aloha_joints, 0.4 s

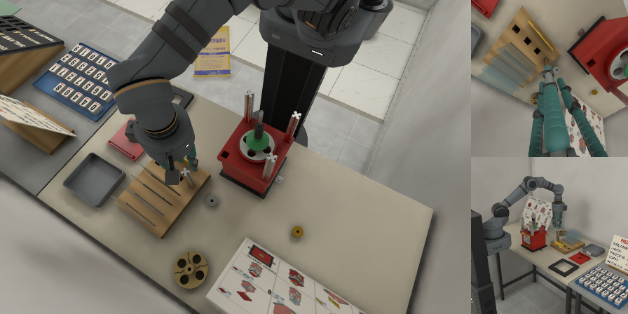R joints -37 55 46 71 -21 75 56, 617 -43 177, 0 0 -100, -100 8 0, 35. Torso joints 854. Base. Camera 755 191 754, -35 -21 -91, -50 86 -1
[-0.651, 0.959, 0.803, 1.232, -0.369, 1.308, 0.976, 0.27, 0.854, 0.000, 0.000, 0.000]

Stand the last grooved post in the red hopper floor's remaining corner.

[-0.677, 0.989, 0.853, 1.251, -0.340, 1.223, 1.009, 0.27, 0.854, 0.000, 0.000, 0.000]
